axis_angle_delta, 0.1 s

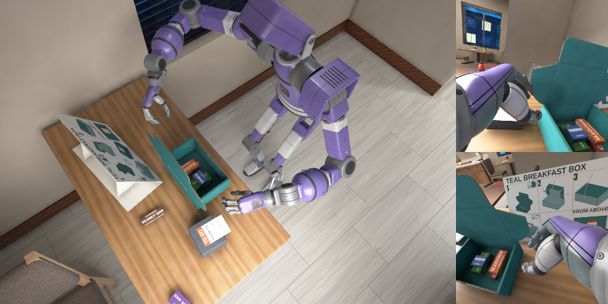R 519 -230 197, -9 67 -74, 99 -4 -16, 35, tips 15 21 125, 21 70 126, 4 72 126, -13 72 122. L 507 209 173, 32 -74 -60, -93 -12 -35, 34, tips 15 -22 124, 21 -72 125, 4 -71 125, -12 -71 122. Base. Camera 769 497 1291, -30 -35 -89, -78 62 2

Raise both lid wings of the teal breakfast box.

right position: 3.0 -0.6 0.1; rotation: 0.59 -0.31 -0.75 13.9; gripper: 3.2; thumb: 0.0 0.4 -0.1; index: 0.0 -0.2 0.0; middle: 0.0 -0.3 -0.1; ring: 0.0 0.0 0.0
left position: 3.3 1.1 1.0; rotation: -0.81 0.31 0.49 11.6; gripper: 3.1; thumb: 0.0 -0.3 0.0; index: 0.0 0.2 0.0; middle: 0.0 0.1 0.0; ring: 0.0 0.1 0.0
base: 0.0 0.0 0.0
